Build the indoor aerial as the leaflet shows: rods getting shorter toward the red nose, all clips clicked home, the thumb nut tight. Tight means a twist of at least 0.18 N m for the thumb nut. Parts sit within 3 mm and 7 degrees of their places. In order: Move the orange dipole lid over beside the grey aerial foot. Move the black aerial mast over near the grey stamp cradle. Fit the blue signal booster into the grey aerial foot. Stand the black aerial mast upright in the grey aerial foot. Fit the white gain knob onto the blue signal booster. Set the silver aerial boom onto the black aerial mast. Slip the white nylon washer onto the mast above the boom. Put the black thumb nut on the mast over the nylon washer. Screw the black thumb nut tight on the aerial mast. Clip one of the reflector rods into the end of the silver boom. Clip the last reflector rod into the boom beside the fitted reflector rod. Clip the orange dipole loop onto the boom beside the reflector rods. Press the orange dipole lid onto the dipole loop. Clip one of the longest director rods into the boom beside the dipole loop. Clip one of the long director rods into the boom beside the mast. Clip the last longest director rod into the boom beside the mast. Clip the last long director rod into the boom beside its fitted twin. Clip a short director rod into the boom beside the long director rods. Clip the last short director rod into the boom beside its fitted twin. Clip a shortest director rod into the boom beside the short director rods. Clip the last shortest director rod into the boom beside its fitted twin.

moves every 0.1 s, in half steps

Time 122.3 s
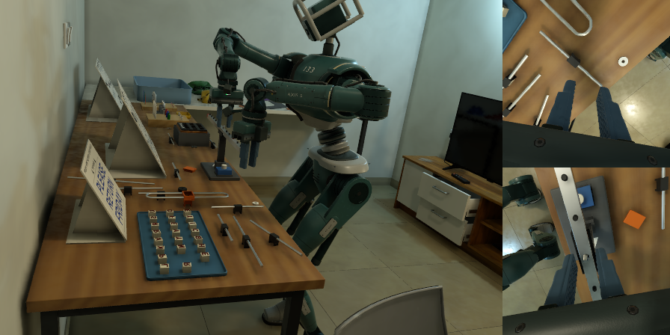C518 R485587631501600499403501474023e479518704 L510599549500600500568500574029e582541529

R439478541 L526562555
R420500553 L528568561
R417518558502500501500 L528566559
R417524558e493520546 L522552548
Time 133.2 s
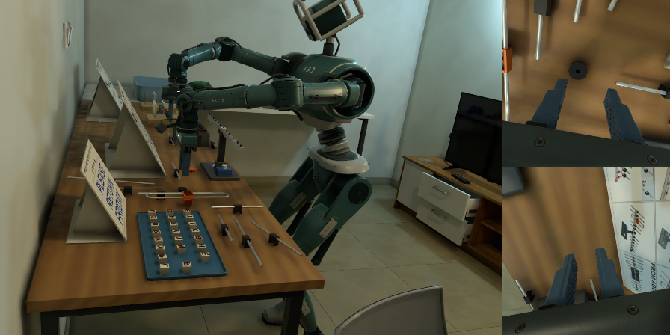C518 R439596664500600500403500474023e476528727 L461616575500600500470500596045e530545551

L495502491
hold
hold
L503510495
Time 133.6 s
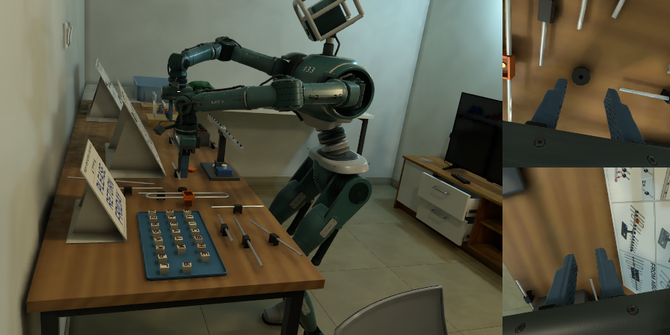C518 R439596664500600500403500474023e476528727 L460617574500600500470500595045e530545551

L507522490
L508540491
L505548496
L500544500
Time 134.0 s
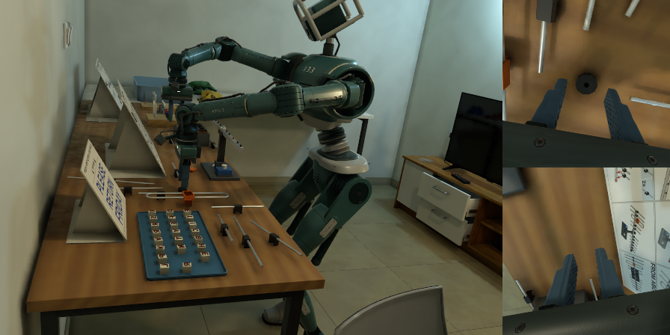C518 R439596664500600500403500474023e476528727 L461624572500600500470500595045e530548551

L500534500
L501524502
L501516502
L500508500
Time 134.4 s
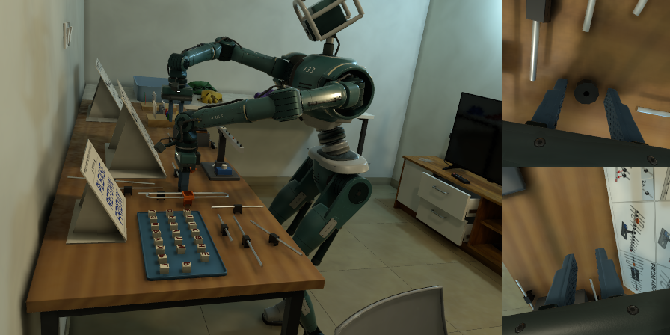C518 R439596664500600500403500474023e476528727 L461629572500600500470500595045e530551552

L500504500
L500502500
L500502500500500500460
L500500500500500500460
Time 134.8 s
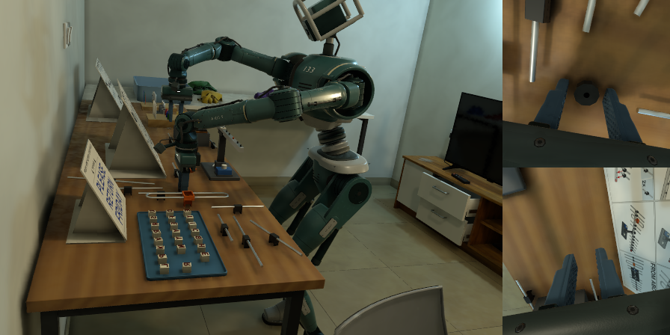C518 R439596664500600500403500474023e476528727 L461630572500600500470500595037e530552552

L500500500500500500460
L500500500500500500467
hold
hold
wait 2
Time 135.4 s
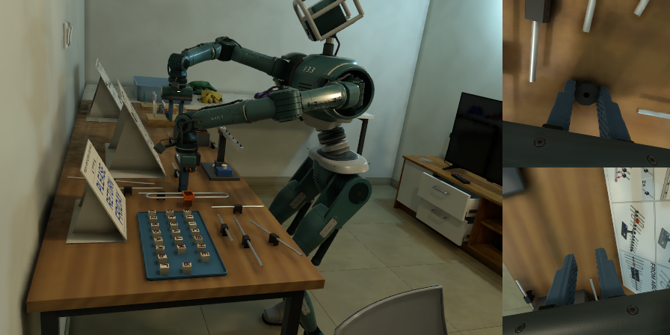C518 R439596664500600500403500474023e476528727 L461630572500600500470500595026e530552552

L501478502500498500500
L502454508500494500500e501468496
L510436528500484500500e504458493
L523434550500474500500
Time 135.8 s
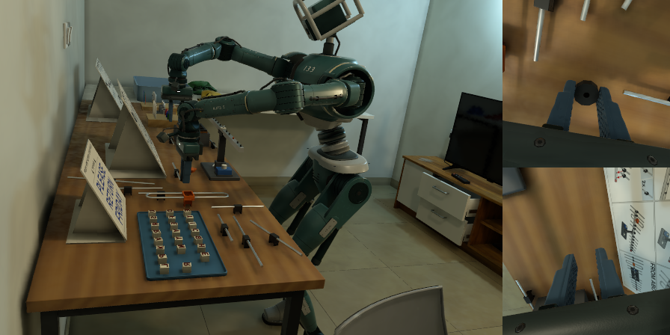C518 R439596664500600500403500474023e476528727 L463621576500600500463500593026e530547551

L529436562500466500500
L530438566501462498500
L531444570501462498500
L529444571502462499500
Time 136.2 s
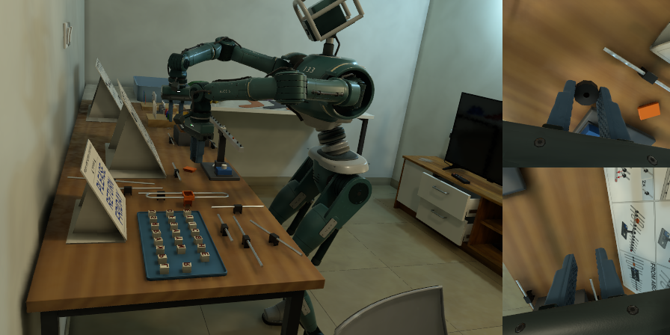C518 R439596664500600500403500474023e476528727 L469608590500600499440500580026e531540550

L528442569502462499500e495464510
L530442568502462499500e492460515
L530444568499462498500
L530444568499462498500
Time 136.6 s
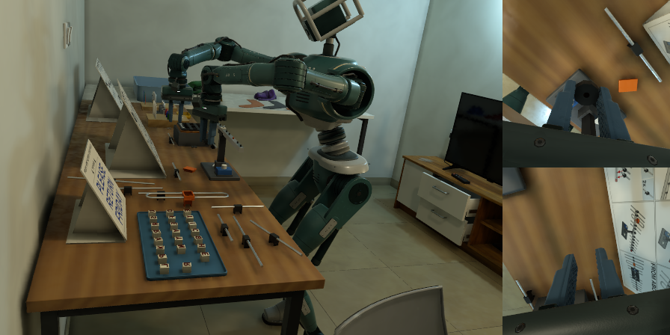C518 R439596664500600500403500474023e476528727 L475597603499600499422500563026e530532553

L530446568501462498500
L530450568502462499500
L530456568502462499500
L530462566500464500500
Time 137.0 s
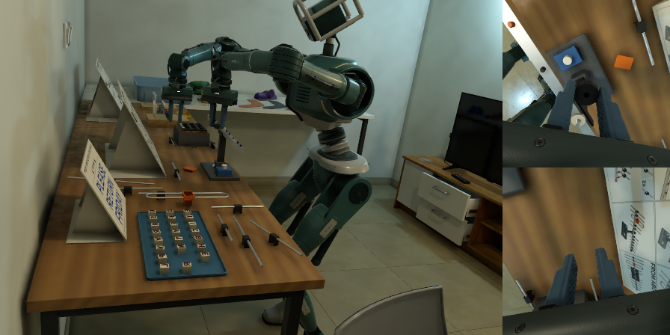C518 R439596664500600500403500474023e476528727 L482586619500600500407500536026e527525558

L525470557500468500500e488466531
L519478544502474499500e491474526
L512488526502486499500
hold
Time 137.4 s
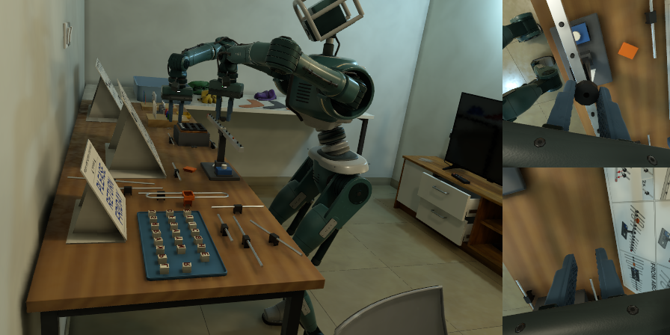C518 R439596664500600500403500474023e476528727 L485582627499600500402500522026e525520563

hold
hold
L503506510
L506510519
L506514519
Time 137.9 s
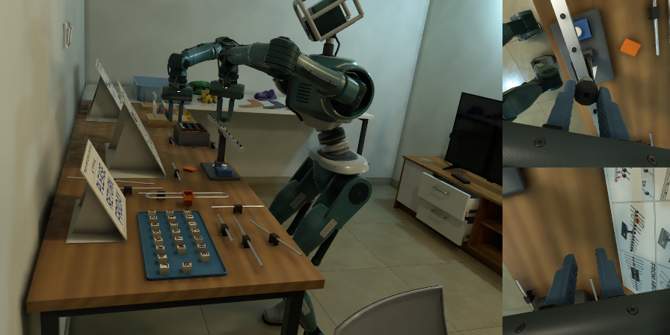C518 R439596664500600500403500474023e476528727 L486583629500600500402500522026e524521565

L501516512
L502514506
L501510502
L500508500
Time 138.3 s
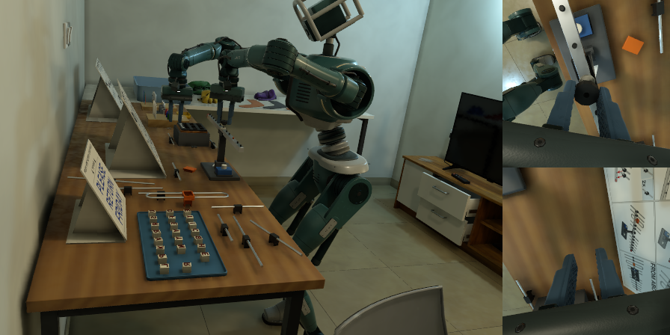C518 R439596664500600500403500474023e476528727 L486586630499600500403500522026e523522566

L500508500
L499506498
hold
L499504496
hold
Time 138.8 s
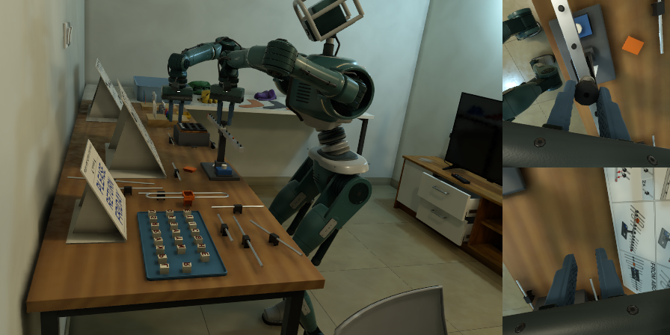C518 R439596664500600500403500474023e476528727 L486586630499600500403499522026e523522565

hold
L500504500
L501504502
hold
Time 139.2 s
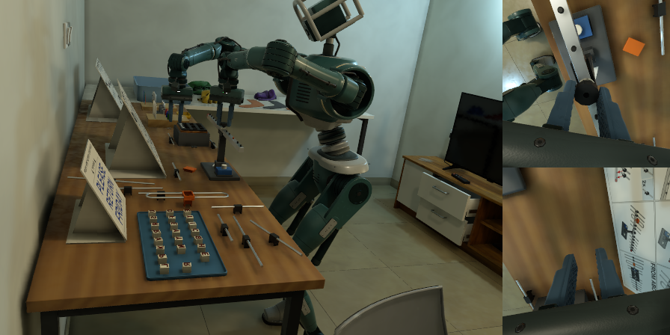C518 R439596664500600500403500474023e476528727 L486587630500600499402500522026e523523565

hold
L500502500502542499500
L500502500500584500500
L500502500501604502500e497514497
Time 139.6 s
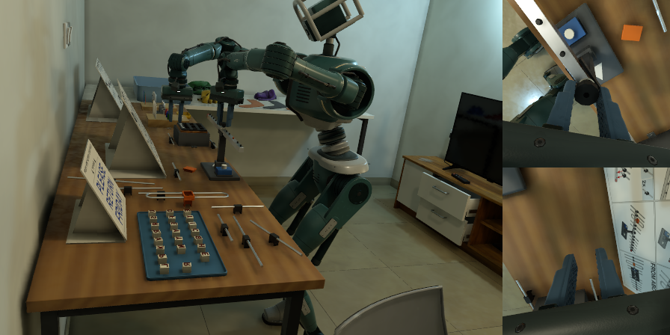C518 R439596664500600500403500474023e476528727 L486587630500600500418500557026e522524565

L500502500501608502500
L498502501501608502500
L498502501501606502500
L499500502501606504500e499514496
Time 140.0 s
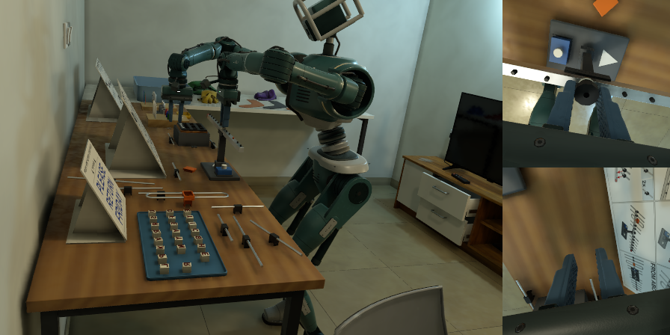C518 R439596664500600500403500474023e476528727 L486588630501600499480501598026e521528564

L499500502501606504500
L499500502501606504500
L499500502501606502500e499514496
L499500502501606502500
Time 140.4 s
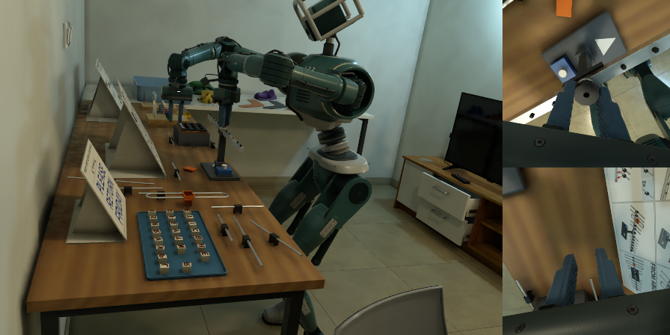C518 R439596664500600500403500474023e476528727 L486588630500600499545500589026e521531564

L499500502501606502500
L499500502501606502500e499510498
L499500502501606504500
L499500502501606504500
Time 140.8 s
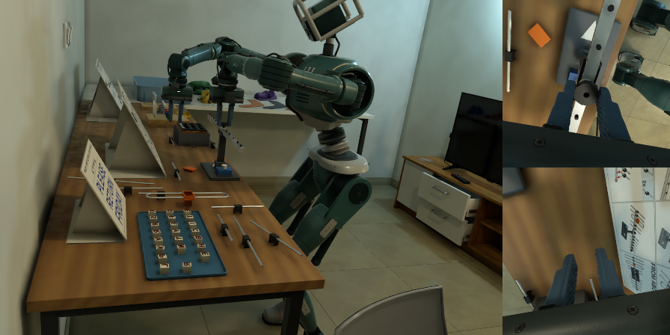C518 R439596664500600500403500474023e476528727 L486588630501600500597499524026e521533564

L499500502501606504500e499508498
L499500504501608504500
L499500504501608504500
L499500504501606504500
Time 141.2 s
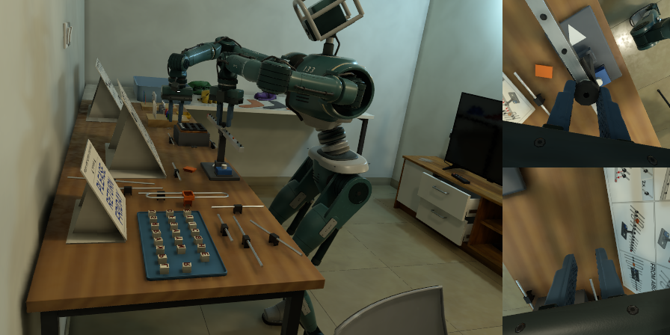C518 R439596664500600500403500474023e476528727 L486588630501600499587499450026e520535564

L499500504501606504500e501504498
L501500502503606503500
L501500502503606503500
L501500504503606503500
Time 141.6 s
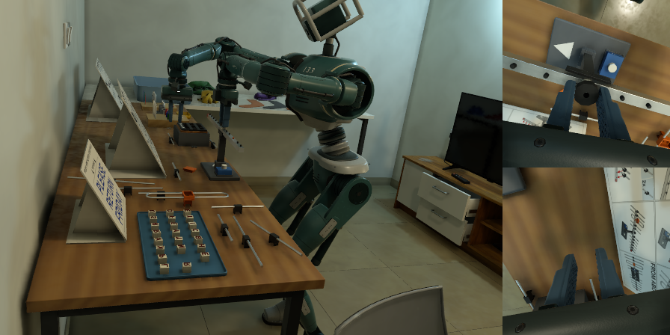C518 R439596664500600500403500474023e476528727 L486588630500600499528499404026e520537564

L501500502503608503500
L501500502502608501500e501504498
L501500502502606501500
L501500502501606502500
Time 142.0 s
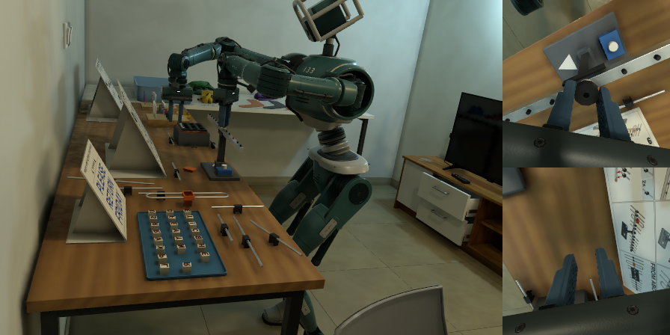C518 R439596664500600500403500474023e476528727 L486588630500600499462499407026e520538563

L501500502501598502500
L500500500500564500500
hold
hold
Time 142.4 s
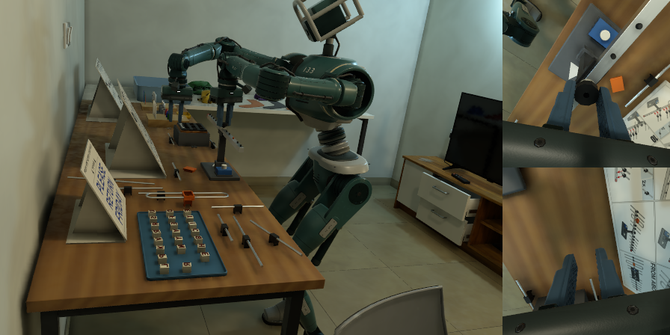C518 R439596664500600500403500474023e476528727 L486588630500600500424500435026e520540564

hold
L500500500500500500510
L500500500500500500509
hold
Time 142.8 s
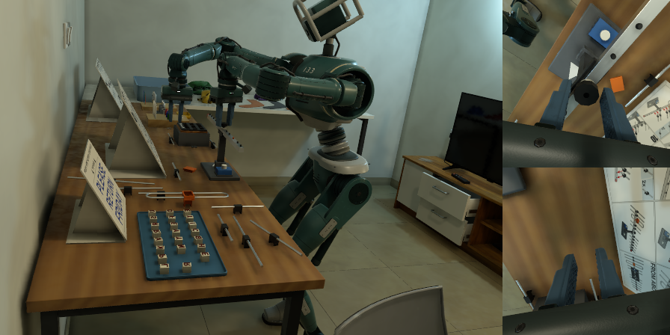C518 R439596664500600500403500474023e476528727 L486588630500600500424500435035e520540564

hold
L500500500500476500500
L500500500500432500500e502488499
L500500500502400499500
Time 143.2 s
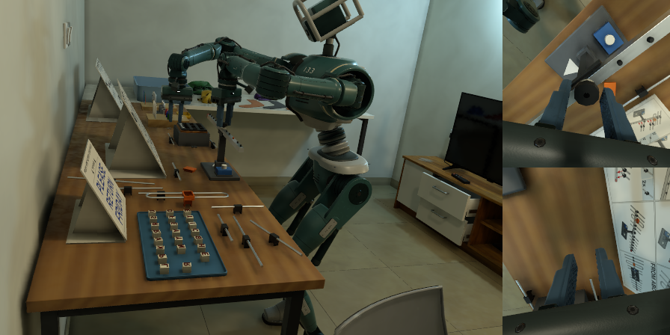C518 R439596664500600500403500474023e476529727 L486588630500600500448500415035e520539563

L500500500501388498500
L500500500501386498500
L500500500499386498500e499490502
L500500500499386498500
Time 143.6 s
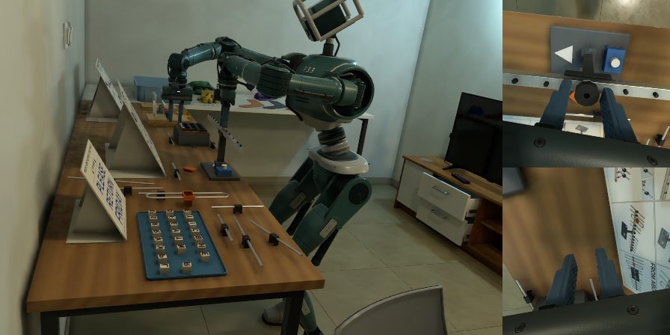C518 R439595664500600500403500474023e476528727 L486588630500600500526500404035e520538563

L500500500499388498500e501486502
L500502500501388498500
L500500500501386498500
L500498500501386498500e502488499
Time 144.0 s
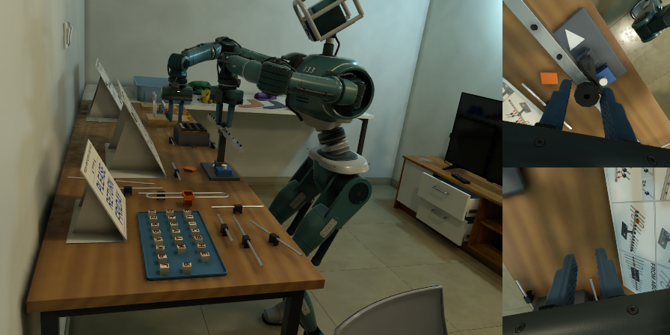C518 R439596664500600500403500474023e476528727 L486588630500600500588500453035e520536563

L500500500499386498500
L500500500499386498500
L500502500499388498500e501490502
L500500500501388498500
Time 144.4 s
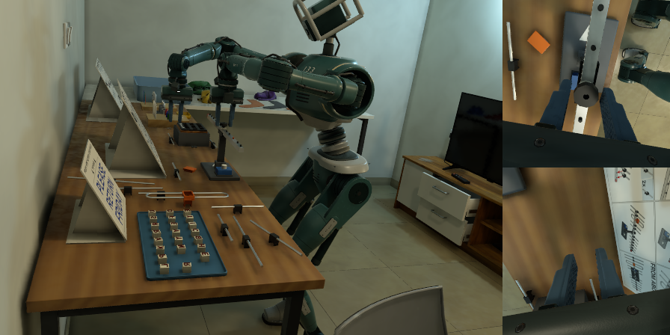C518 R439596664500600500403500474023e476528727 L486588630500600500595500532035e521534564

L500498500501386498500e502484501
L500500500501386498500
L500500500499386498500
L501500502499388498500e501484504
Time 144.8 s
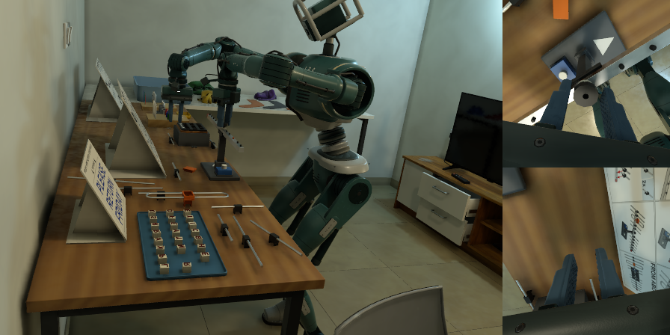C518 R439596664500600500403500474023e476528727 L486588630500600500541500591035e521531564

L500500500499388498500
L500500500501386498500
L500500500501386498500
L500500500499386498500e503482503
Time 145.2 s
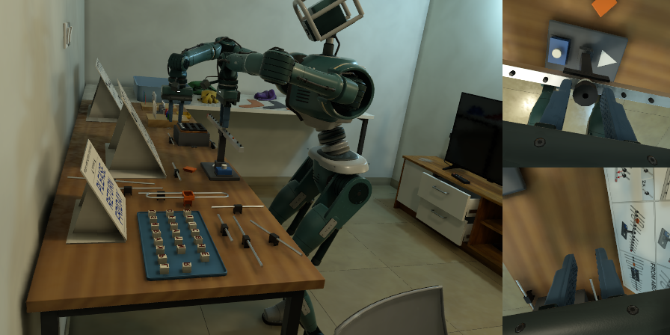C518 R439596664500600500403500474023e476528727 L486588630500600500462500592035e521529564

L500500500499388498500
L500500500500388500500
L500500500502386499500e505478503
L500500500501386498500
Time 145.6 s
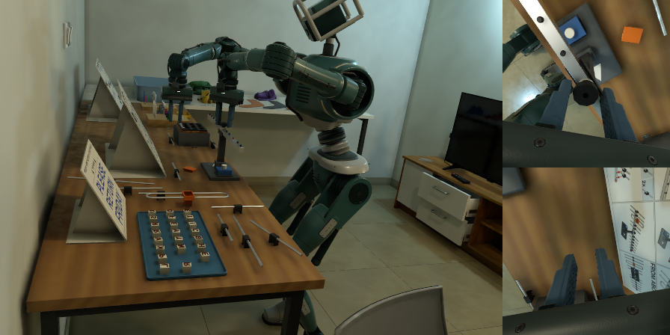C518 R439596664500600500403500474023e476528727 L486588630500600500406500535035e522524565

L502500501499386498500
L500500500499412498500
L499500498500456500500
hold
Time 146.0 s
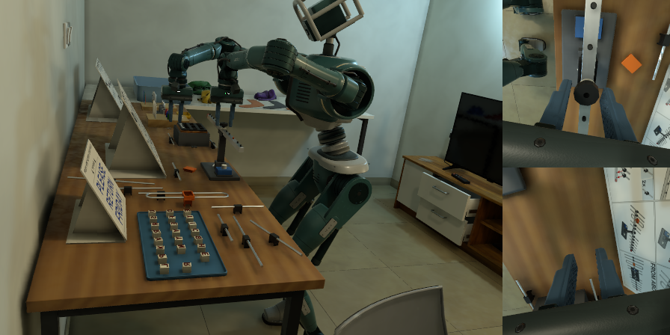C518 R439596664500600500403500474023e476528727 L486588630500600500401500486035e523522566

L499500498500498500500
hold
hold
hold
L500500500500500500465
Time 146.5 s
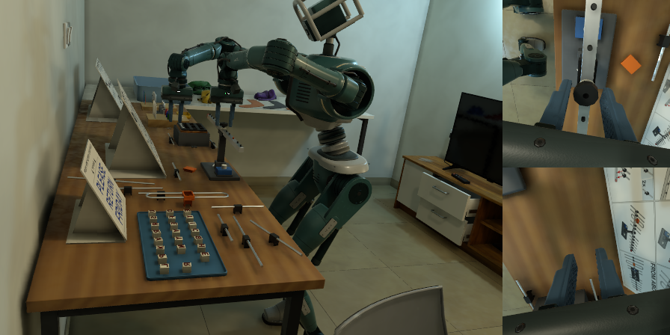C518 R439596664500600500403500474023e476528727 L486588630500600500401500485035e523522566

hold
hold
hold
hold
hold
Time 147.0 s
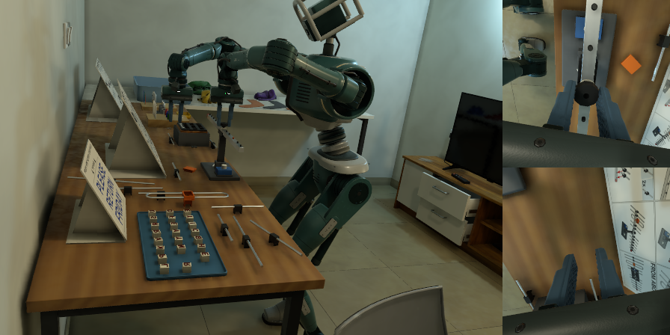C518 R439596664500600500403500474023e476528727 L486588630500600500401500485026e523522566

L500500500500526500500
L500500500501568502500
L500500500501600502500e498516494
L500500500501612502500
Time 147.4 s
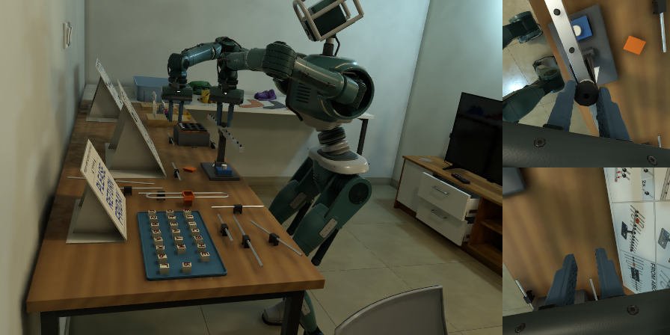C518 R439596664500600500403500474023e476528727 L486588630500600500407501536026e522524565

L500500500501614502500
L498500501501612504500e499512496
L498500501501612504500
L498500501501614504500
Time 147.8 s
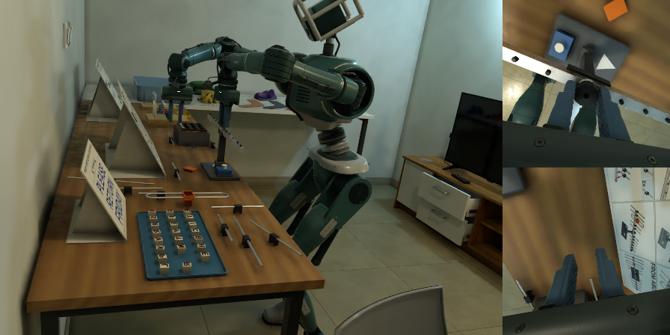C518 R439596664500600500403500474023e476528727 L486588630501600499462501592026e522527565

L498500501501614504500
L498500501501614504500e499514496
L500500500501612504500
L500500500501614502500
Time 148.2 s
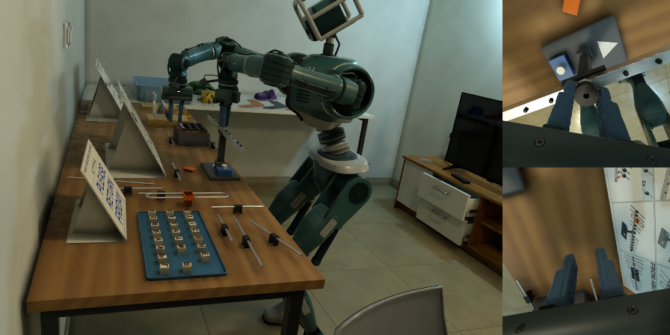C518 R439596664500600500403500474023e476528727 L486588630500600499532501595026e521530564

L498500501501614502500e499510498
L498500501501614502500
L498500501501612504500
L498500501501614504500
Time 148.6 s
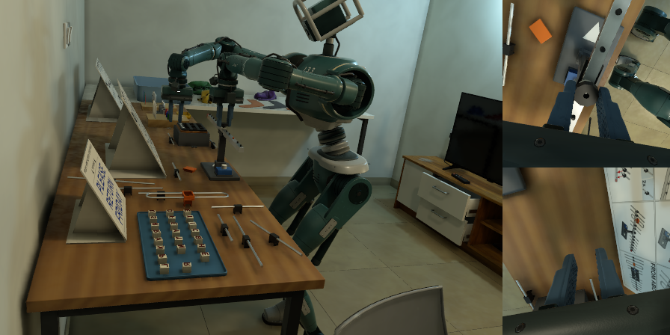C518 R439596664500600500403500474023e476528727 L486588630501600499591500542026e521533564

L500500500501614504500e501504498
L498500501501614504500
L498500501501612504500
L498500501501612504500
